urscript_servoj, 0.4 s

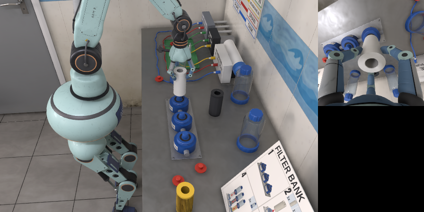R joints -7 9 127 -1 37 -32, 354 46 205, 0 0 -100, 77 64 0, 50, tips 0 -31 146, 29 17 146, -30 17 146. Torso joints 291. Base. Camera 248 -941 931, 1 74 -68, 100 -4 -3
servoj([-0.1278, 0.1584, 2.2146, -0.0236, 0.6533, -0.5535])
rq_move(166)
set_thumb([0.000, -0.031, 0.146])
set_index([0.029, 0.017, 0.146])
set_middle([-0.030, 0.017, 0.146])
set_torso([0.291])
set_base([0.000, 0.000, 0.0000])

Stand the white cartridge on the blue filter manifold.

servoj([-0.1277, 0.1666, 2.2143, -0.0273, 0.6487, -0.5509])
rq_move(192)
set_thumb([0.000, -0.009, 0.137])
set_index([0.002, 0.001, 0.133])
set_middle([-0.003, 0.002, 0.133])
set_base([0.000, 0.000, -0.0001])
